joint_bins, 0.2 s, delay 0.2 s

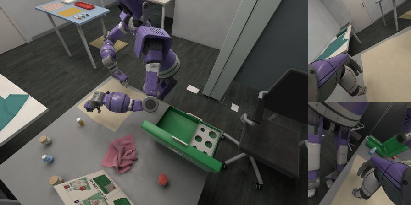R joints 69 37 -84 120 76 -64 -52, 239 -2 805, 0 0 -100, -59 81 0, 40, tips 15 19 124, 23 74 125, 6 74 125, -10 40 66. L joints 41 46 -22 105 59 -64 -15, 487 222 841, 0 0 -100, -76 64 0, 40, tips 15 -19 124, 24 -74 125, 6 -75 126, -10 -40 67. Torso joints 447. Base. Camera 304 873 1648, -22 -57 -79, -94 35 1

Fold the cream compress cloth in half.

128 128 128 128 128 128 128 107 128 128 128 128 128 128 128 128 128 128 128 128 130 123 124 121 126 131 123 107 128 128 128 128 128 128 128 128 128 128 128 128 128 128 128 128
